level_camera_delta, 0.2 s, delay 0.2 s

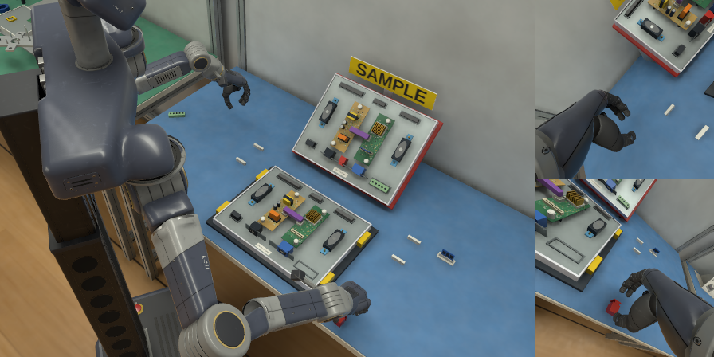R 196 1125 606, 0 100 0, 68 0 73, 39, tips 15 20 125, 24 74 125, 6 74 125, -10 40 66, -21 39 60. L -96 1025 1304, 0 100 0, -85 0 -53, 30, tips 15 -25 125, 23 -69 125, 7 -69 126, -10 -40 66, -21 -39 59. Base. Camera 1978, 1 73 68, 100 -1 0

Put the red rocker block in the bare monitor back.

R499518500500501500501t500500500i500500500m500500500r500500499l500501499 L500500500500500500501t500500500i500500500m500500500r500500500l500500500 B500500500
